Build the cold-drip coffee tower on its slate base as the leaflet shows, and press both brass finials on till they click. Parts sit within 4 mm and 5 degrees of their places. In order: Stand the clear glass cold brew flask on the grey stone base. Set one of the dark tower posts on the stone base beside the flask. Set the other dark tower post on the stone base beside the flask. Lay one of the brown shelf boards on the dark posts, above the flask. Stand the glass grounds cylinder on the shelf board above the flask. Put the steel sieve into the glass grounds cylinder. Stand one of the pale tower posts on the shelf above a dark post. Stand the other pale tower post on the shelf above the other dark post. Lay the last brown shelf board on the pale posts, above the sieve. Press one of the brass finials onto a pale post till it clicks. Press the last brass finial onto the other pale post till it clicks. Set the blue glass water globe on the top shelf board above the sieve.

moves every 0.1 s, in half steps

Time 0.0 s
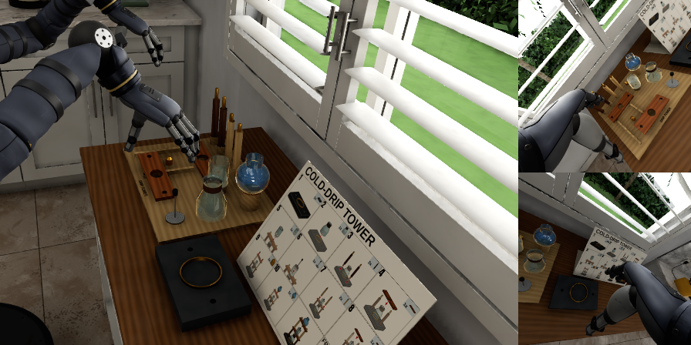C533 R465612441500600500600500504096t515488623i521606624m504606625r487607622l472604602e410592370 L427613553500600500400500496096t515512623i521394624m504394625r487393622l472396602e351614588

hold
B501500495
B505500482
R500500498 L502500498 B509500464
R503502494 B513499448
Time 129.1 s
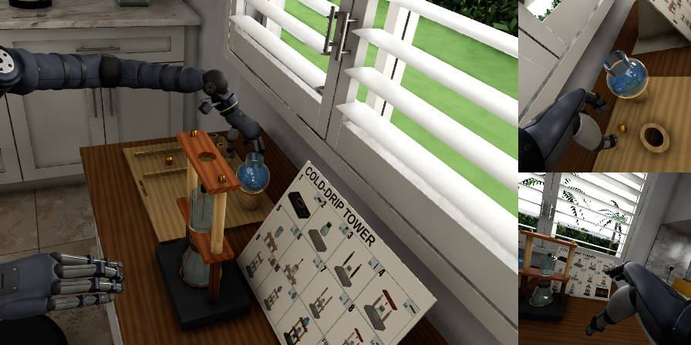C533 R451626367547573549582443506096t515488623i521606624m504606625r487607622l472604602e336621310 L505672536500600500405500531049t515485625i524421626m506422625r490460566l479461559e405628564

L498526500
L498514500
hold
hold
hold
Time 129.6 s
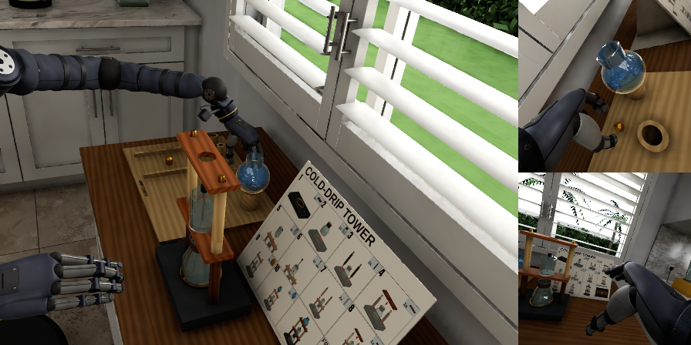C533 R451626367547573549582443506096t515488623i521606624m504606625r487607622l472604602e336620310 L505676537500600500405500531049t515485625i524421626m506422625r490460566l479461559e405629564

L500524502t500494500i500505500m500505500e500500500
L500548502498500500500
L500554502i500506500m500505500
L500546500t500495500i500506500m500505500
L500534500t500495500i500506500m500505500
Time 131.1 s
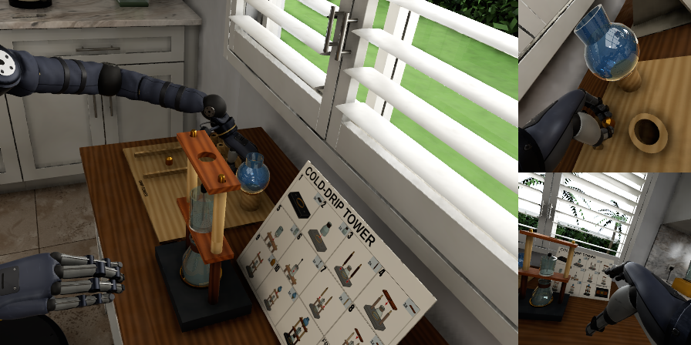C533 R451626367547573549582443506096t515488623i521606624m504606625r487607622l472604602e336620310 L505689537500600499405500531015t515469624i524440626m506439625r490460564l479461558e405633562

Lt502484495r500500497
Lr500500497l501499497
Lt502485496r500500497
L500492500r500500497l500500498
L500484500r500500497l500500498
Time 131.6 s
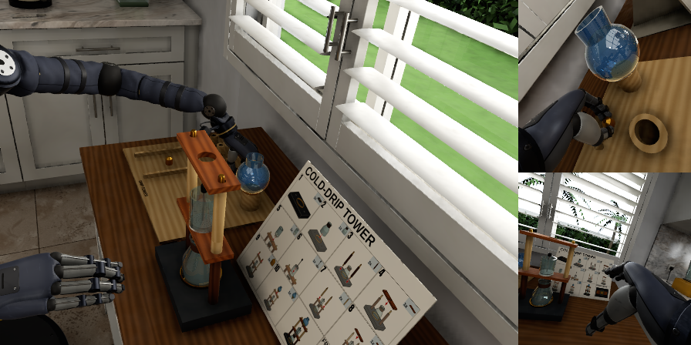C533 R451626367547573549582443506096t515488623i521606624m504606625r487607622l472604602e336620310 L505688537500600499405500531014t515469624i524440626m506439625r490460560l479461554e405633562

L500470502
L498462502
L500460500r500499498l500499498
L500468498
L500480500
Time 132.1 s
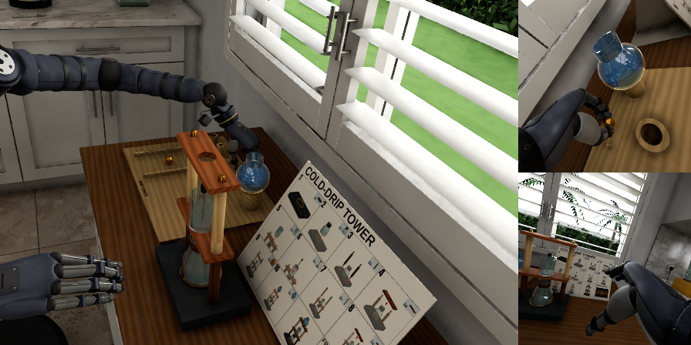C533 R451626367547573549582443506096t515488623i521606624m504606625r487607622l472604602e336620310 L505679537500600499405500531014t515469624i524440626m506439625r490459557l479459551e405630564

L500492500r499499499l500499499
L500496500
hold
Lr500498499
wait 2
L500480500
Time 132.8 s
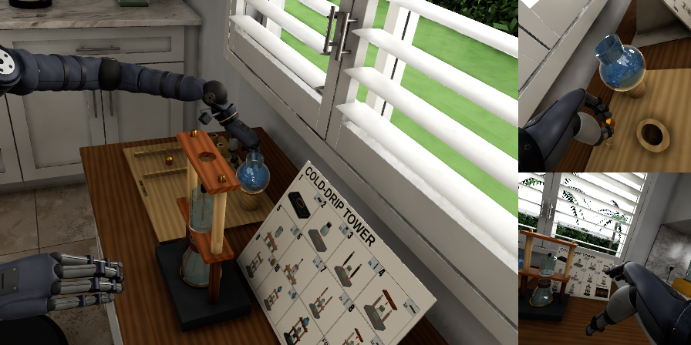C533 R451626367547573549582443506096t515488623i521606624m504606625r487607622l472604602e336620310 L505679537500600499405500531014t515469624i524440626m506439625r490457556l478459551e405630564

L500458498
L499430494
L498412486
L497400474500502500500
L496398460500504502500
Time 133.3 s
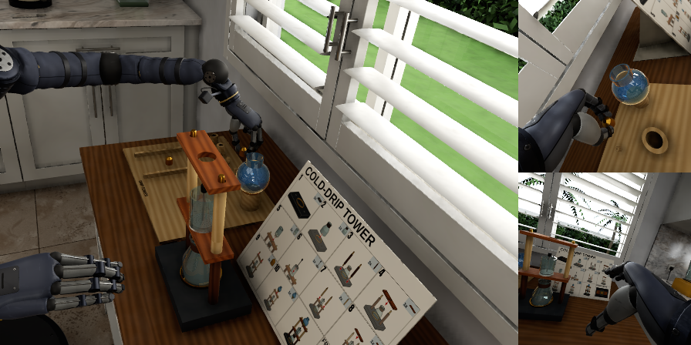C533 R451626367547573549582443506096t515488623i521606624m504606625r487607622l472604602e336620310 L505660534500600499405500531014t515469625i524440626m506439625r490457556l478459551e407625564

L496404444500508502500
L494412430500510500500
L493424418500512500500
L492434410500512500500t503485495
L494442404502512500500e542488461
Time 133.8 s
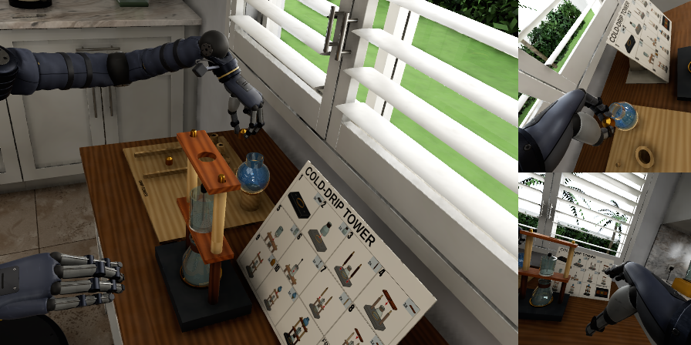C533 R451626367547573549582443506096t515488623i521606624m504606625r487607622l472604602e336620310 L503638515500600500408500539014t515469625i524440626m506439625r490457556l478459551e416623556

L493446400500514500500
L493448400500516500500
L491450400500516500500
L491448400500516500500
L491448400500516500500
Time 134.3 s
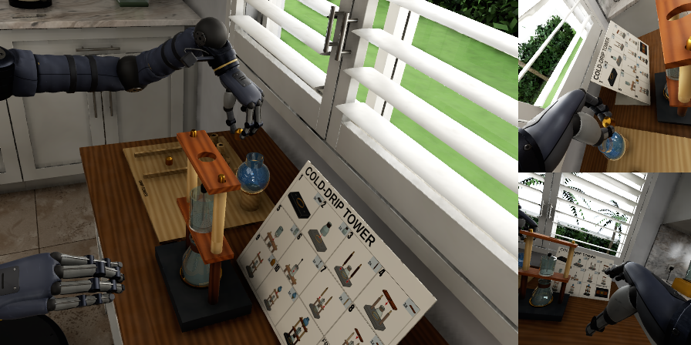C533 R451626367547573549582443506096t515488623i521606624m504606625r487607622l472604602e336621310 L501624488500600500415500552014t516469624i524440626m506439625r490457556l478459551e428619542

L493448400500516500500
L493448400500514500500
L491448400500514500500
L491450400500516500500
L491448400500516500500
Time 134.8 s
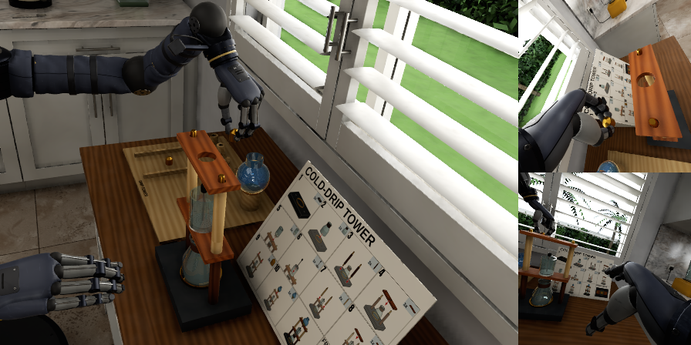C533 R451626367547573549582443506096t515488623i521606624m504606625r487607622l472604602e336621310 L499610462499600501423499564014t516469624i524440626m506439625r490457556l478459551e438611522

L491448400500514500500
L491448398500512498500
L493450398500512498500
L493456398500510500500e501444415
L491468398500508500500
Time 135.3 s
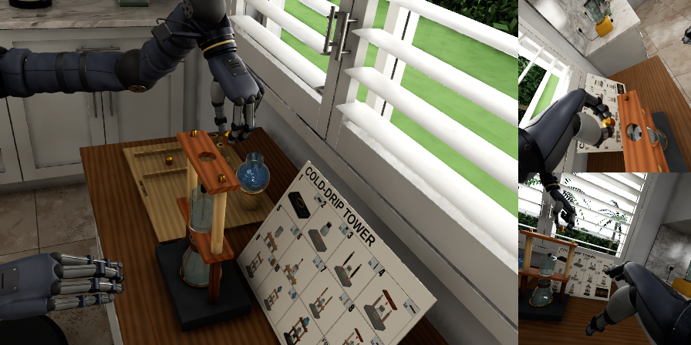C533 R451626367547573549582443506096t515488623i521606624m504606625r487607622l472604602e336621310 L497597434499600501431498572014t516469624i524440626m506439625r490457556l478459551e441598499

L492490410500506498500
L494514430
L498524460t501485496
L498526486
L500516498
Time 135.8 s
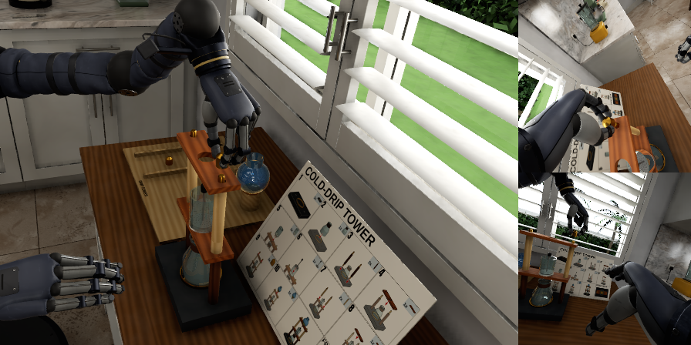C533 R451626367547573549582443506096t515488623i521606624m504606625r487607622l472604602e336621310 L495600419500600502433499574014t516469625i524440626m506439625r490457556l478459551e440596488

L500508500
hold
hold
L500500502
hold
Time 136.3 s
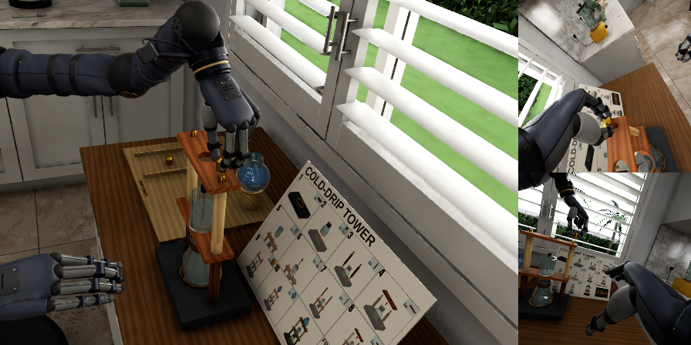C533 R451626367547573549582443506096t515488623i521606624m504606625r487607622l472604602e336621310 L495601419500600501433499574014t516469625i524440626m506439625r490457556l478459551e441597489

hold
hold
L498504500502500502500
L498508500
L500512500
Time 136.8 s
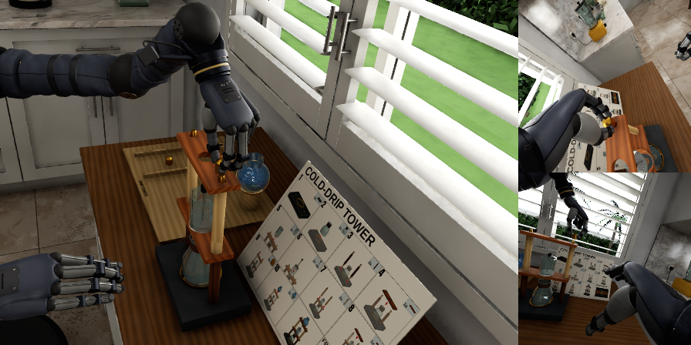C533 R451626367547573549582443506096t515488623i521606624m504606625r487607622l472604602e336621310 L495602419499600502433498574014t516469625i524440626m506439625r490457556l478459551e441598489

L500512502
L500512502
L500512500
L500510500
hold
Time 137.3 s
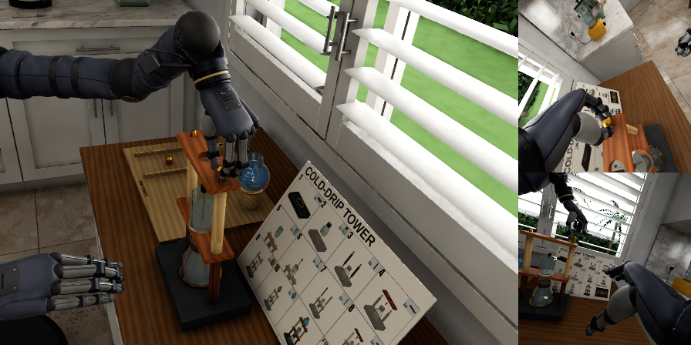C533 R451626367547573549582443506096t515488623i521606624m504606625r487607622l472604602e336621310 L495605419499600502433498574014t516469625i524440626m506439625r490457556l478459551e441600489

Lt500485495i499509497m499506498
hold
hold
hold
L500502500t503478493i497512496m500510496l500500501
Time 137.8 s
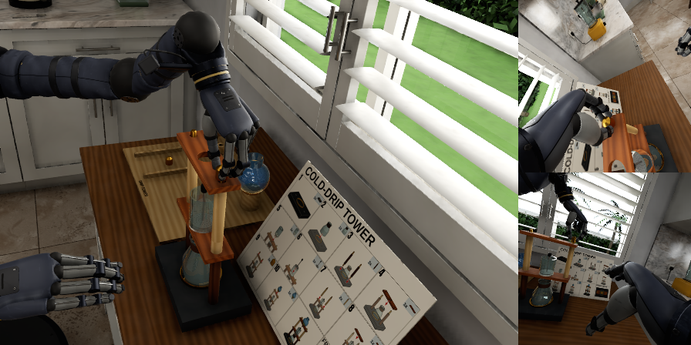C533 R451626367547573549582443506096t515488623i521606624m504606625r487607622l472604602e336621310 L495605419499600502433498574014t514468624i524440626m506439625r490457556l478459551e441600490

L500504500t504473489i497515494m500513494
L498506500t504472489
L498504500i497516494
Lm499513494
hold
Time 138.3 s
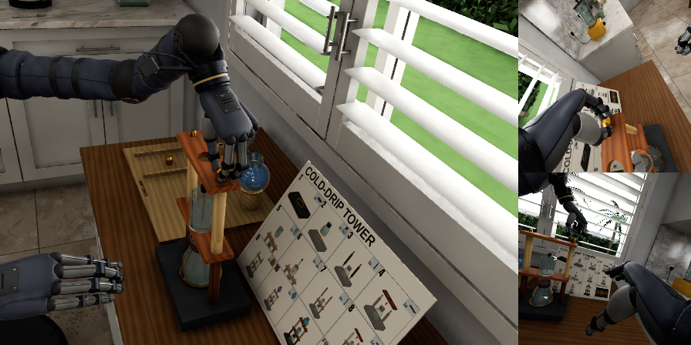C533 R451626367547573549582443506096t515488623i521606624m504606625r487607622l472604602e336621310 L495606419499600502433498574013t514468624i525441625m506440625r490457556l478459551e441601490

hold
Lt504472488l502501503
hold
Ll501501503
Lt504472489l501502502
Ll501502502
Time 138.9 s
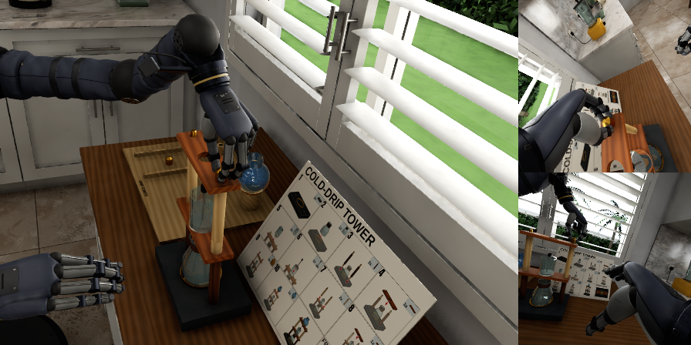C533 R451626367547573549582443506096t515488623i521606624m504606625r487607622l472604602e336621310 L495606419499600502433498574013t514467624i525441626m505440625r490457556l479461555e441601490

Ll502502502
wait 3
L500506502
L500514502
L500520500
L502526500
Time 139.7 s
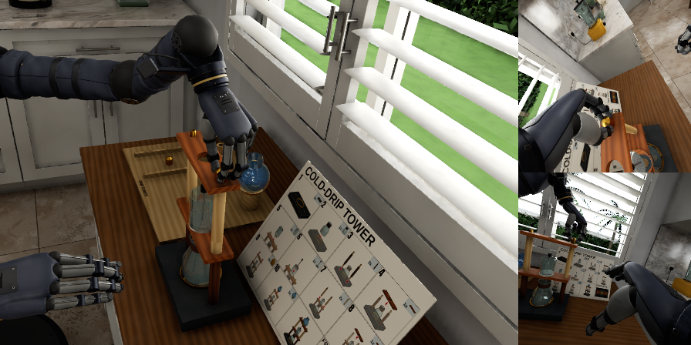C533 R450626367547573549582443506096t515488623i521606624m504606625r487607622l472604602e336621310 L495607419500600502433499574012t514468624i525441625m505440625r490457556l480462556e441602490

L504530502
L504532502
L504534502l500502502
Li497513495
L506520503l501502502
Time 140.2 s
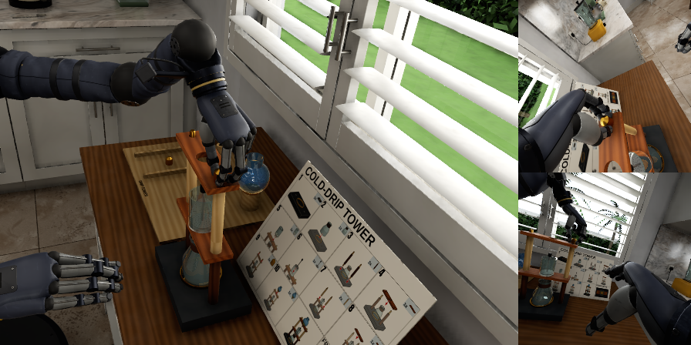C533 R450626367547573549582443506096t515488623i521606624m504606625r487607622l472604602e336621310 L495608419501600501433500574012t513467624i525441625m505440624r490457556l480464558e441604491

L504510502l501501502
L504504502l501501502
L504500502m500509496
L502500502
L500500500
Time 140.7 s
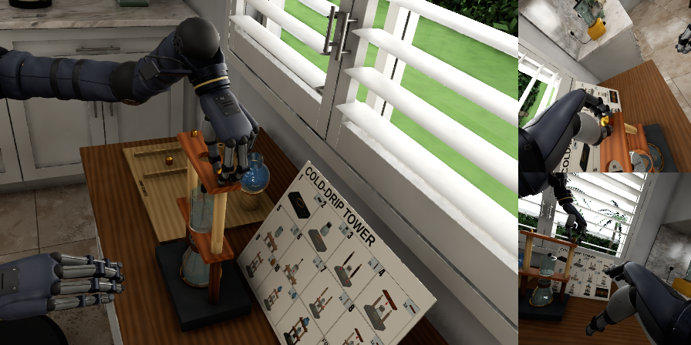C533 R451626367547573549582443506096t515488623i521606624m504606625r487607622l472604602e336621310 L495608419499600502433498574011t513466624i525440626m505440625r490457556l480466560e441602490

hold
hold
L500500500
L500498500
L500496500
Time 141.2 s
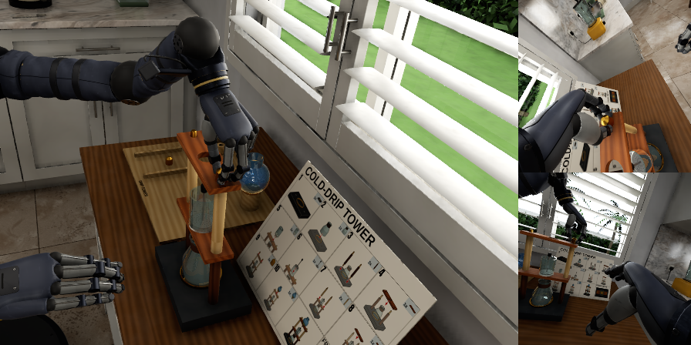C533 R451626367547573549582443506096t515488623i521606624m504606625r487607622l472604602e336621310 L495607419499600502433498574011t513466624i525440626m505439625r490457556l480466560e441602490

L500494500
hold
L498496500
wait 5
L500498500
hold
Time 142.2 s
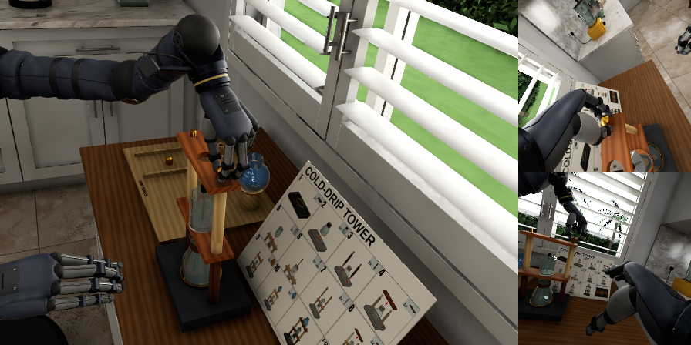C533 R451626367547573549582443506096t515488623i521606624m504606625r487607622l472604602e336621310 L495606419499600502433498574011t513466624i526440626m505439625r490457556l480466560e441601490

hold
hold
hold
hold
hold
L500498502
hold
L500498500
L500498500
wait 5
L498504500t502486496i498507498m500505498
L498506500t500501500i500501500m500501500
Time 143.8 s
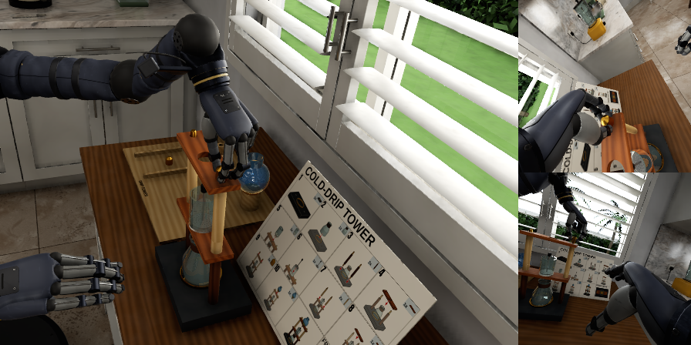C533 R451626367547573549582443506096t515488623i521606624m504606625r487607622l472604602e336621310 L495607419499600502433498574012t513466624i526439626m505439625r490457556l480466560e441601490

L500506500t500501500i500499500m500499500
Lt500502500i500497500m500497500
Lt500502500i500496500m500496500
Lt501508500i500492500m500492500r500501502l500499500
Lt501510500i499490499m501491500r500503504l499498499
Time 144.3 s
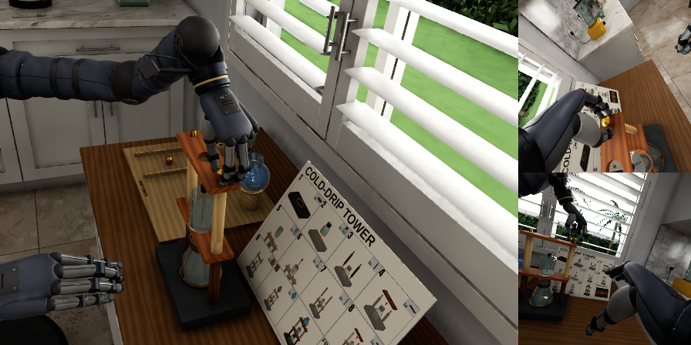C533 R451626367547573549582443506096t515488623i521606624m504606625r487607622l472604602e336621310 L495607419499600502433498574026t514473624i526432626m505432625r490458557l480465560e441602490

Lt501508500i498493499m501494500r500501505l499497500
Lt501504500r500501503l500497499
Li499500500m501500500r500500502
Lm501500500r500500502l500499500
Lr500500502l500499500
L500498500r500500502
L500490500r500500502
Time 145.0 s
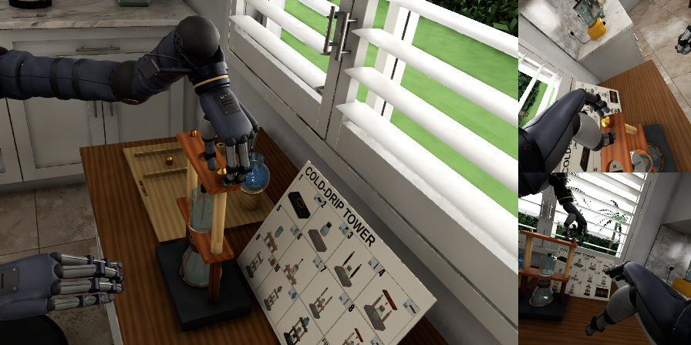C533 R451626367547573549582443506096t515488623i521606624m504606625r487607622l472604602e336621310 L495607419499600502433498574036t515479624i524428625m506428625r490459563l479461559e441602490

L500480500r500500502
L500476500498500498500r500500502
L500476500496500498500
L502484502r500501501
Lr500501501
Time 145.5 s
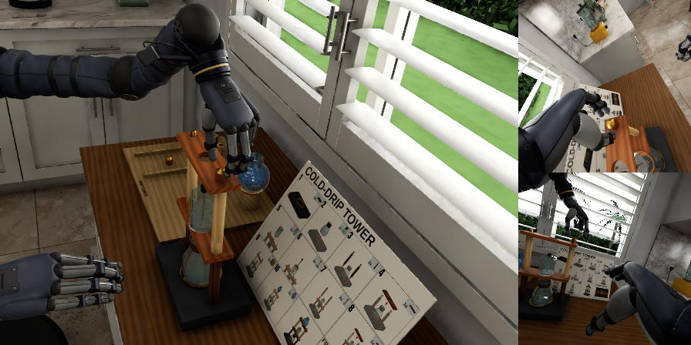C533 R451626367547573549582443506096t515488623i521606624m504606625r487607622l472604602e336621310 L495602419500600500433500574036t515479624i524428625m506428625r490459565l479461559e441599489

hold
hold
Lt500492500i500508500m500509500
L500502500t500488500i500512500m500512500
Lt500488500i500512500m500512500
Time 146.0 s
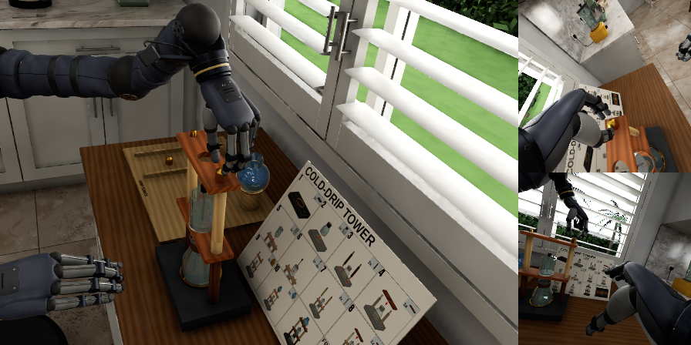C533 R451626367547573549582443506096t515488623i521606624m504606625r487607622l472604602e336621310 L496602419500600500433500574018t515470624i524437625m506437626r490460566l479461559e441599489

Lt501496499i500502499m500502499
Lt502484494i499508497m499508496r500499498l500499499
Lt500499500i500501500m500502500r500499500l500500501
Lt501487496i499508499m500508498r500500499l500500499
Lt503478490i498512496m499512495r500500497l501500497
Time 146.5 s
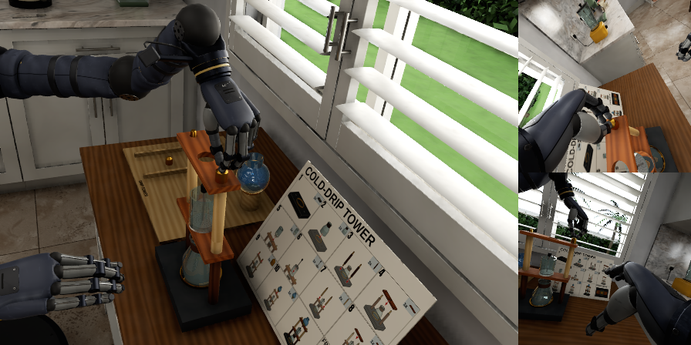C533 R451626367547573549582443506096t515488623i521606624m504606625r487607622l472604602e336621310 L496602419500600500433500574000t516457621i523445624m506446623r490459565l478461559e441599489

Lt499504502i500499501m500498501r500501501l501500500
Lt499508503i500497501m500496502r500500501l501500500
Lt499510504i500497501m501494503r500500502l500500502
L498502500r500500501
hold
